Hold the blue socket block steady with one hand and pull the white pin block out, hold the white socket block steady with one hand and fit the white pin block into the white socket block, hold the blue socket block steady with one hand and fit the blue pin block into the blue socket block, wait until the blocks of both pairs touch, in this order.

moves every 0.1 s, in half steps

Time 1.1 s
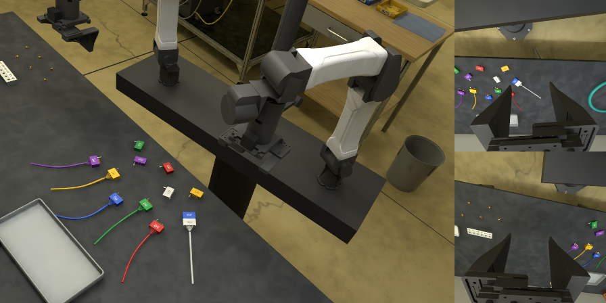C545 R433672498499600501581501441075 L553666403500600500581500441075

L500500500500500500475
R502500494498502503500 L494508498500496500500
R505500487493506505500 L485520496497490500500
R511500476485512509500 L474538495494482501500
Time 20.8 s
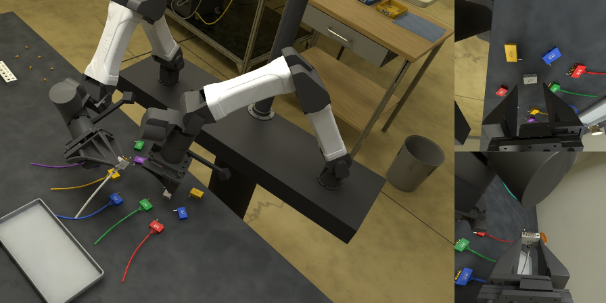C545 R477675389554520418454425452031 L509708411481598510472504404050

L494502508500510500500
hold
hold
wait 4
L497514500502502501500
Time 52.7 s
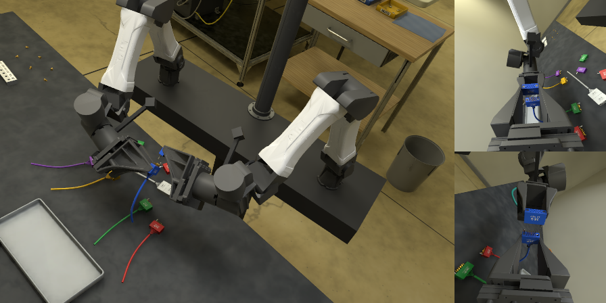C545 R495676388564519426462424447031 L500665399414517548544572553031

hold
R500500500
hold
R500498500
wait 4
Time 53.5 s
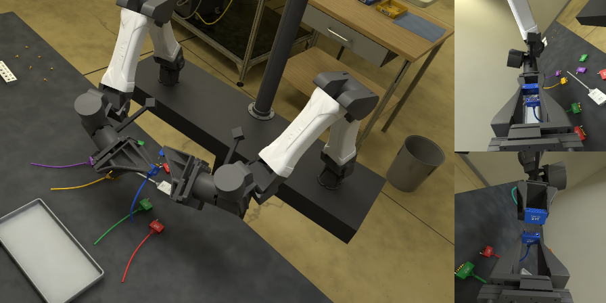C545 R495676388564519426462424447031 L500665399414517548544572553031

R506490502497502500500
R509482505497504500500
R508482506499504502500
R506486505499504502500
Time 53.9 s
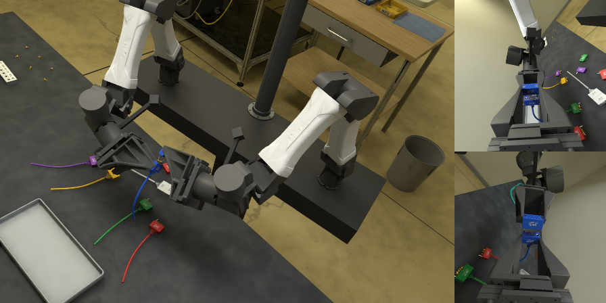C545 R496673389562519424461423449031 L500665399414517548544572553031

hold
hold
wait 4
R500498503502500501500
hold
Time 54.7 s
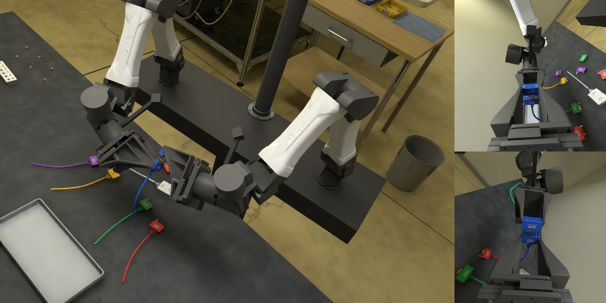C545 R496673389562519424461423449031 L500665399414517548544572553031

R502498504
hold
R500496503
R503496502 L498500499
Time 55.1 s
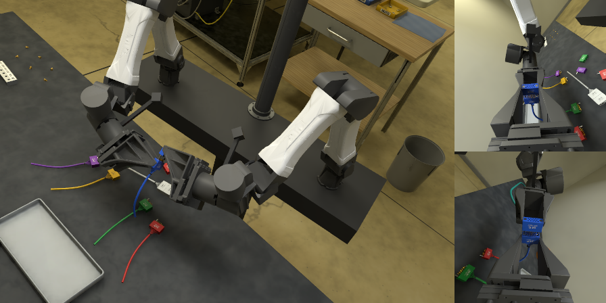C545 R496673390562520424461424448031 L500665399414517548544572553031

R508490506498498499500 L497504495498496499500
R511486511497494498500 L493506492498494496500
R515480514494490498500 L490512487499490494500
R518478516491486498500 L490514484499488492500
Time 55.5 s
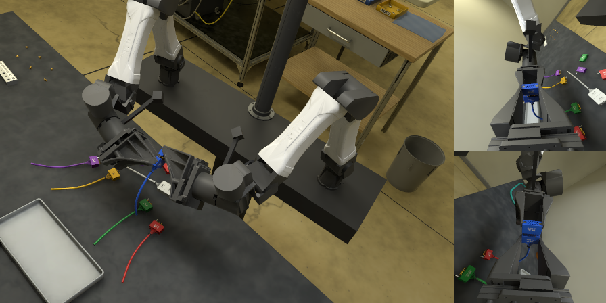C545 R497672391562519424461424449031 L500665398414518547544572554031

R519478518 L490514484498488493500
hold
hold
hold
R527470527488478496500 L484528475499480489500
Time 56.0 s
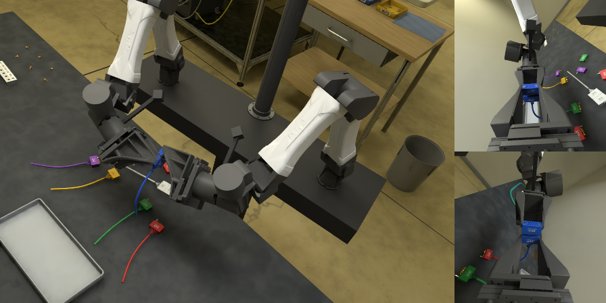C545 R497671391562519424461423449031 L500665398414518547544572554031

R536456538482468496500 L478542460498470483500
R547444554477456494500 L473556443496460476500
R557434570471444492500 L471572427493450469500
R564426583465434490500 L468584414491442463500
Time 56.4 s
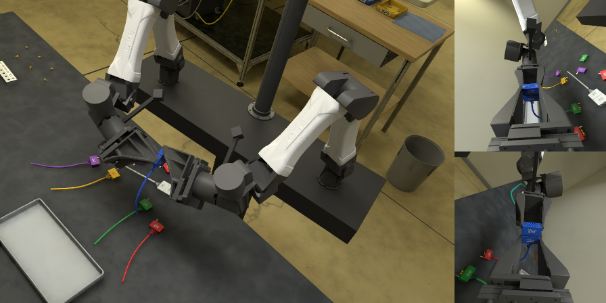C545 R498670392564518425462423449031 L499666397413519545544571555031

R570420595461426492500 L465594402491436460500
R571418601459426494500 L465600399492434455500
R574420604460424496500 L466604397493430454500
R575418605460426496500 L467604396
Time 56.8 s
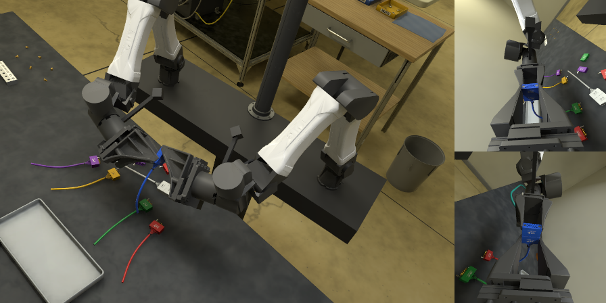C545 R498669392565517426462423449031 L499666397412519544543572555031

R574420601460428496500 L469602397
R567428590462434496500 L470594408494438459500
R561436578467440497500 L474582419496446464500
R555440566471446495500 L476572430497452468500
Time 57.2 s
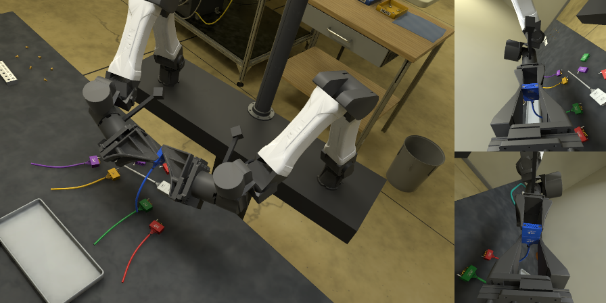C545 R498670392563519425462423449031 L499666397413518545543572554031

R548448555474454495500 L477562442498458473500
R541456545478462496500 L479550453498466476500
R531462535482470496500 L481540462499474482500
R524470524487478497500 L487530472500482487500
